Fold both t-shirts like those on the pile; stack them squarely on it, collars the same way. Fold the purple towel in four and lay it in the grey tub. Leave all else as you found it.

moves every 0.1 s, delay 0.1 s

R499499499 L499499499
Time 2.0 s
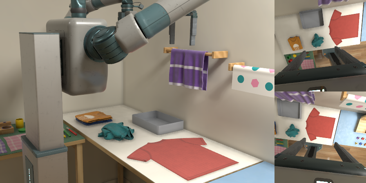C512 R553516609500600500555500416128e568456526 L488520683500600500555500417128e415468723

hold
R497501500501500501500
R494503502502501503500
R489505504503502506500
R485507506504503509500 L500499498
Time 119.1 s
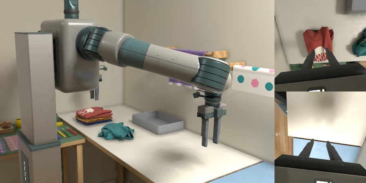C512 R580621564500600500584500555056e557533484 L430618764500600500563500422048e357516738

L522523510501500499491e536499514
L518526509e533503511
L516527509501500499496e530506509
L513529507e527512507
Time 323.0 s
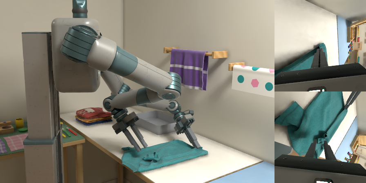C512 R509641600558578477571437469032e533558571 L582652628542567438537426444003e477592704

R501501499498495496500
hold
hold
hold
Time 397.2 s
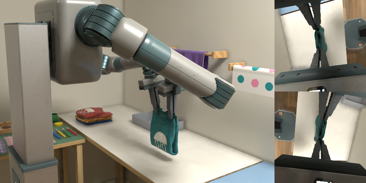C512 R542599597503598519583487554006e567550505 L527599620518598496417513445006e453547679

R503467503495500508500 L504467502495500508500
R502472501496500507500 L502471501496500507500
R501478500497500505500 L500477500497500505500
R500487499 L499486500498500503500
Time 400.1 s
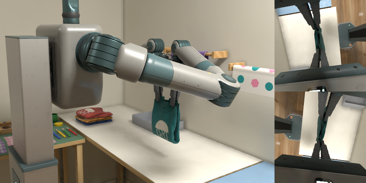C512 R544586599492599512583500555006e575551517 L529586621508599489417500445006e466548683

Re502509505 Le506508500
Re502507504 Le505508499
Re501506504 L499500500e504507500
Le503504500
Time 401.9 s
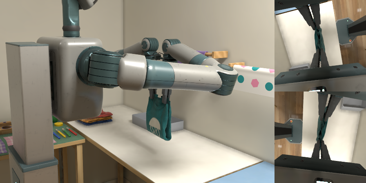C512 R534585608494599512587500549006e576542528 L521585631507599488413501451006e456544692

R472496524501506500500 L478496526500506501500
R472496524500506500500 L477496526500506501500
R472496524500506500500 L477496527500506500500
R472496524501506500500 L477496526500506500500
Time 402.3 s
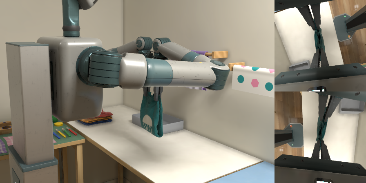C512 R525584617495599512591499542006e572540540 L513584640506599488409500458006e445543696

R472496524501506500500 L478496526501506500500
R473496524501506500500 L478496526501506501500
R473496524501506501500 L478496526501507501500
R473496524501507501500 L478496526500507500500
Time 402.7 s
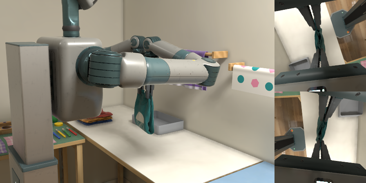C512 R515583626496599513593499536006e566539551 L506583650505599487406500465006e433543700

R472496524501507500500 L478496526500506500500
R472496524500506500500 L478496526500506500500
R472496524500506500500 L478496526501506500500
R473496524501506500500 L478496526501506500500
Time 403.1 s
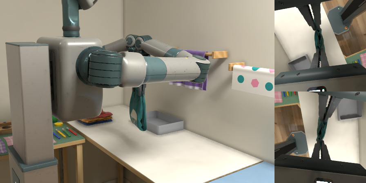C512 R506582635497599513596499528006e559537562 L498582660504599487404500472006e422542702

R472496523501506500500 L478496525501506500500
R472496523501506500500e477483525 L478496525500506501500
R472496524501506500500e476477524 L478496526500506501500e473494501
R473495524501506500500e475479524 L478496527500506500500
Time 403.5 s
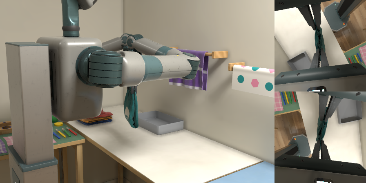C512 R496581644497599514598500521006e550535571 L490581669503599487402500479006e412541703

R473495524501506500500e473489524 L478495526501506500500
R473496522501506500500e472495523 L478497525501506500500
R477496519501505500500e475497520 L482497521501505500500
R483497515501504500500e480496515 L486497516500504500500e485500499
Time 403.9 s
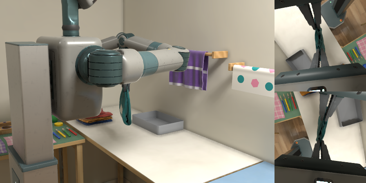C512 R486580653499599514599499514006e541529580 L483580679502599487401500486006e402538703

R490498508 L492498508
hold
hold
hold
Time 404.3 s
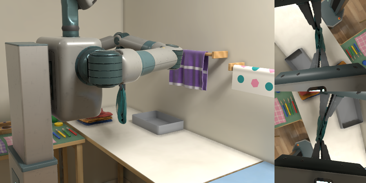C512 R482579657499599514599499511006e536528583 L479580684502599486401500490006e398538702

R500499498
hold
hold
hold
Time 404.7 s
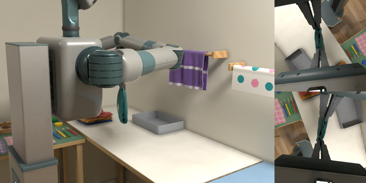C512 R482579657499599515599499511006e537528583 L479580684502599486401500489006e398538702

L500498498
hold
hold
hold
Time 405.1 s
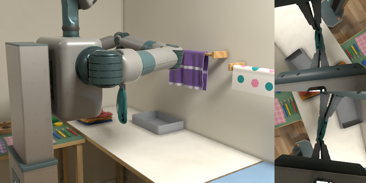C512 R482579657499599515599499511006e537528583 L479580684502599486401500489006e398538702

L500499498
hold
B503502504
B509506513
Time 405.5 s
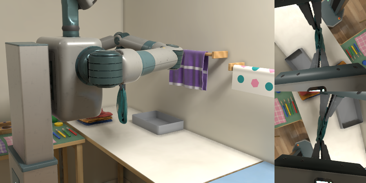C512 R482579657499599515599499511006e537528583 L479580684502599486401500489006e398538702

B519512526
R500501502499501500500 B529519539
B537525550
B543530560
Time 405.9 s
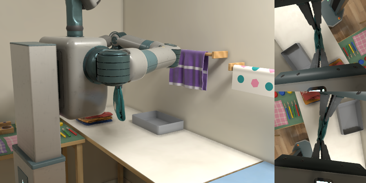C512 R476579671498599514598499519006e536528598 L471579697503599487402500481006e390538708

B548533567
B552536572
B553537575
B552537575
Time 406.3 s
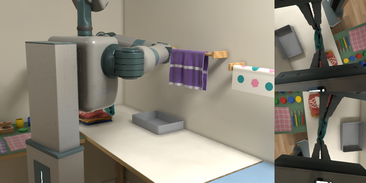C512 R457579701495599513593499537006e531528639 L447580726505599487407500462006e367538720

B550536572
B547533566
B542529558
B534523548
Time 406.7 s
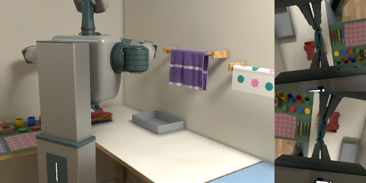C512 R431580728493599512584499555006e516528683 L417580750508599488417500445006e339538727

R502497496 B526517536
B517510523
B508505511
hold
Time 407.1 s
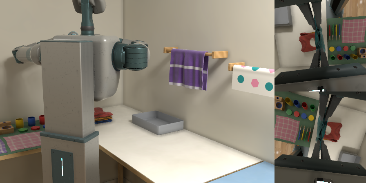C512 R418579738492599511578499562006e505528704 L402580758509599489422500437006e324538729

hold
hold
R500500500500499500500
hold
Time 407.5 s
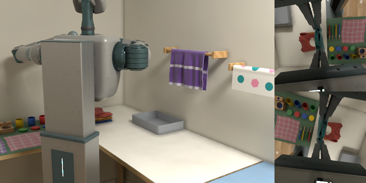C512 R418579737492599512578499563006e504528705 L402579758509599490422500437006e323538729

hold
hold
hold
hold
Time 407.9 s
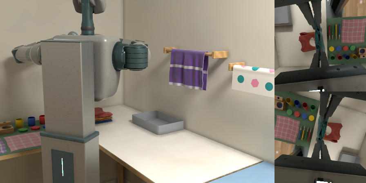C512 R418579737492599511578499563006e504528705 L401580758509599489422500437006e323538729

hold
hold
R500503499 L500503499
R501507499 L501507499
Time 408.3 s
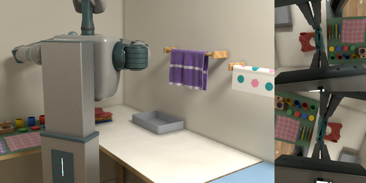C512 R418579737492599511578499563006e504528705 L401580758509599489422500437006e323538729

R501513500 L501512499
R502517500 L502516500500499500500
R503519501500499501500 L502518501
R504520501499499501500 L503519502500499501500
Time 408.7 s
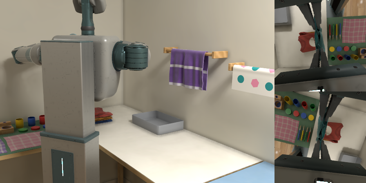C512 R419584738492599511578499563006e504530705 L402584758509599489423500437006e323539729

R505520502498499503500 L504519502499500502500
R505519502497500504500 L505519502497500504500
R507518504496500505500 L506517503496500505500
R508516505496500506500 L508516505496500506500
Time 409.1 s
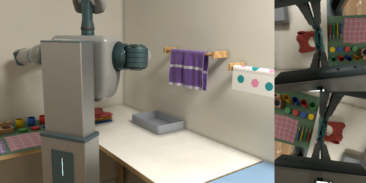C512 R420591739488599509577504564006e507536705 L403591760506599487423496437006e324542730

R511513507495500506500 L511513507496500506500
R512510508496500506500 L513510509496500506500
R514508509496500505500 L514507510496500505500e526500517
R515507510496500505500 L515506510497500505500e524492516
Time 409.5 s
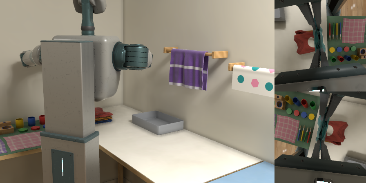C512 R423596742482598503577512563006e511542704 L407596763499598481423488437006e332545735

R515505510496500505500 L515506510497500505500e525489516
R515505511497500504500 L515505510497499505500e525490515
R515505511497500504500 L515505510497499504500e527492515
R514506510497500504500 L515505510497500504500e527493514
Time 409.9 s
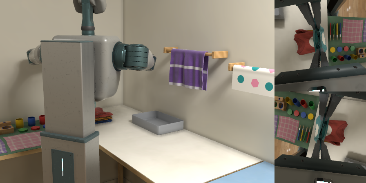C512 R429599746476597499576519562006e516546703 L412599767494597477424480438006e341542741

R514507510497500505500 L514507510497500504500e528491514
R515508510497500505500 L514508510497500505500e529494513
R514509509496500505500 L514509510497500504500e528494512
R513510509496500504500 L514510509497500504500e528493511
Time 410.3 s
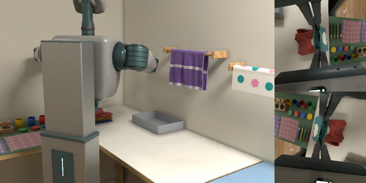C512 R434602750471596494574526562006e519549702 L416602771489595473426473439006e350539745

R513512508497500504500 L512511509497500504500
R512512508497500504500 L512511509497500504500
R512512508497500504500 L512512508498500504500
R512512508497500504500 L512513508498500504500
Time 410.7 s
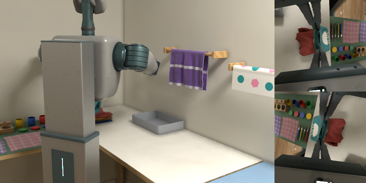C512 R438606754466594490573533560006e521553701 L421606774484594468427467440006e359538749

R512513508497500504500 L511513507498500504500
R511514507497501504500 L511513507497500504500e533502508
R511514507497501504500 L511514507497500505500e533499506
R511514507498500504500 L511514508497500505500e534500505
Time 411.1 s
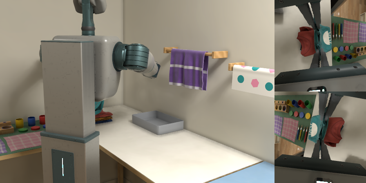C512 R442611757462591486571539558006e521556700 L425611777480591465429462441006e368540751

R511514507498500504500 L511514507498500504500e532505504
R510515506498500503500 L511514507498500503500
R509515506497500503500 L510515506498500503500
R509515506498500503500 L510515506498500503500
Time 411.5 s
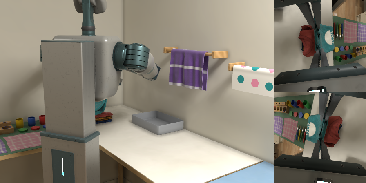C512 R445617760458589484570543557006e521559699 L428617781476589462431456443006e379541752

R510516506498500503500 L509516506498500503500
R510516506498500503500 L509516506498500503500
R509516505498500503500 L509516505498500503500
R508516505498500503500 L508516505498501504500
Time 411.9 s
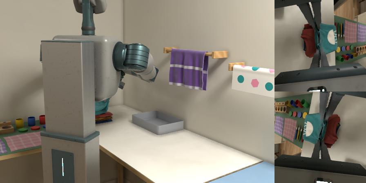C512 R449623763454587481568548556006e518562699 L432622783473587459432452444006e388545753

R507513503498500502500 L506514504
R505510502 L505510502499500502500
R504505500 L503505500500500501500
R501502499
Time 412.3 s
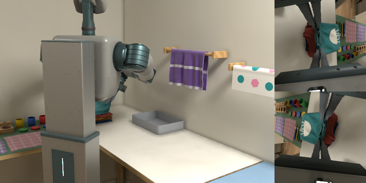C512 R451627764452585479566551555006e515563699 L434627785470585457434449445006e398548752

hold
R500499498500500501500
hold
hold
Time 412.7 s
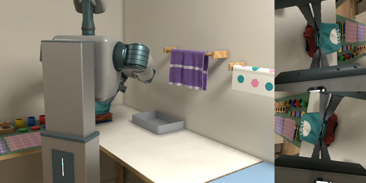C512 R451628765452585479566551555006e514563699 L434628785470585457434449445006e399549752

R504499500 L503500501499500501500
R506501501499500501500 L506501503
R509502503 L508503504499500502500
R509502502498501502500 L508503503
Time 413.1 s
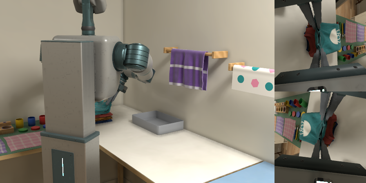C512 R452628765451585478566552554006e514563699 L435628786469584456434448446006e402550751

R507501501
hold
hold
L500498498
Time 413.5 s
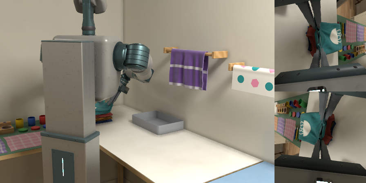C512 R454629766450583477565554553006e511562700 L437629787468584456435447446006e408551750

hold
hold
hold
hold
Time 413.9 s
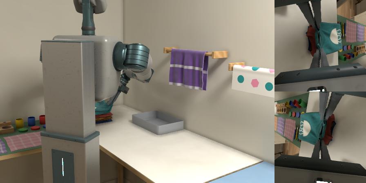C512 R454629766450584477566554553006e511562700 L437629787468584456435447446006e409551750

R500498497
R501498496 L499498496
R501498496
hold
hold
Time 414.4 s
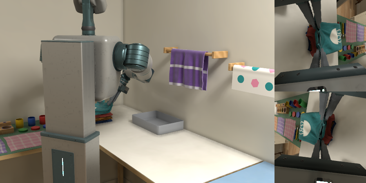C512 R454629766450584477566554553006e512563700 L437629787468584456435447446006e408551750

hold
hold
R501503498e495501502 L500503497e511506498
R501510498e495508502 L500510497e511513498
R501517498e495516502 L500517498e511521498
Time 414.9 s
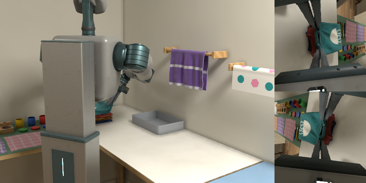C512 R454630766450584477566553553006e512563700 L437630787468584456435447446006e408551750

R500518498e495518501 L500518498e509523498
R500513497e495513501 L500513498e507517499
L500505497500500500500
R501500497
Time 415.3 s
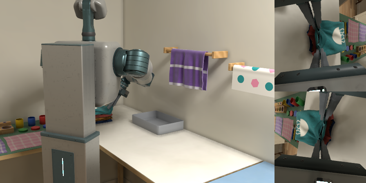C512 R454636766450584477566554553006e512569700 L437636787468584456435447446006e408557750

hold
hold
hold
hold
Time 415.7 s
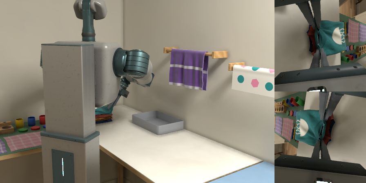C512 R454636766450584477565554553006e512569700 L437636787468584456435447446006e408557750

R502499500 L502500499499500501500
R503500501 L503500501499500502500
hold
hold
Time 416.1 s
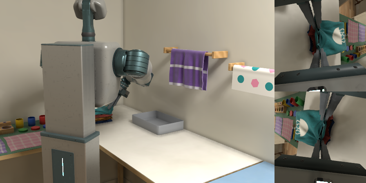C512 R454636767450583477565554553006e511568700 L437637788468583455435446447006e412558749

hold
hold
hold
hold
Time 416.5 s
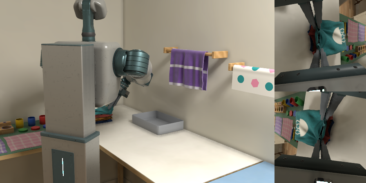C512 R454636767450584477566554553006e510568700 L437637788467583455435445447006e415558749

R502499498500499501510 L501498497500501500510
hold
R501498499 L501498497
R502498498500500500508 L501498497500500500508
R502498498
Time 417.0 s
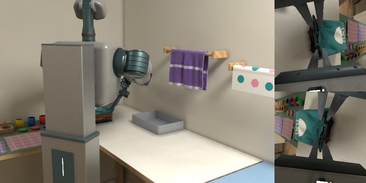C512 R455637767450583476565554554016e509568701 L438637788467583455435445447016e415558749

R502498498 L501498497
R501498498500500501500
hold
hold
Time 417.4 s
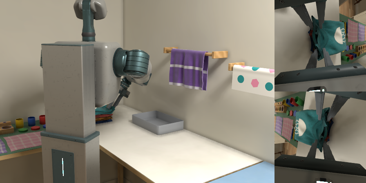C512 R455636768449583476565555553024e508567701 L439637788467583455435445447024e417559748

hold
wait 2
R501498496 L499498496
L499498495
hold
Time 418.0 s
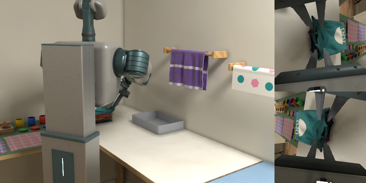C512 R455636768449583476564555553024e508567701 L438637788467583455435445447024e417559748

hold
hold
R503497499501500498500 L503497500502500498500
R506496501502500497504 L506495502503500497504
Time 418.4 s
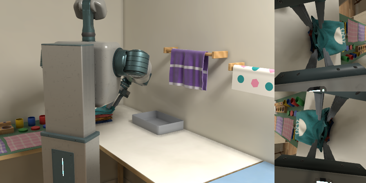C512 R455636768449583476564555553024e508567701 L438636788467583455435445447024e415558749

R510492505504500495500 L510491506504500495500
R513490507506501493500 L513489508505499493500
R514486507506501492500 L513485509506499492500
R514483506506500493500 L511482507506499493500
